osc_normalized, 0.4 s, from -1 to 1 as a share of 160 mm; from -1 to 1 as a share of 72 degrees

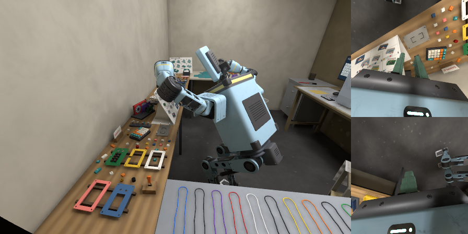R 461 -412 192, -1 0 -100, -98 22 1, 0. L 387 356 260, 0 0 -100, 0 100 0, 26. Base. Camera -435 1009 645, 66 -60 -46, -68 -74 -1

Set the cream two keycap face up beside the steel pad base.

[0.000, 0.000, 0.000, 0.000, 0.000, 0.000, 1.00, 0.248, 0.314, -0.122, 0.002, 0.004, 0.197, 0.53, 0.000, 0.000, 0.000]
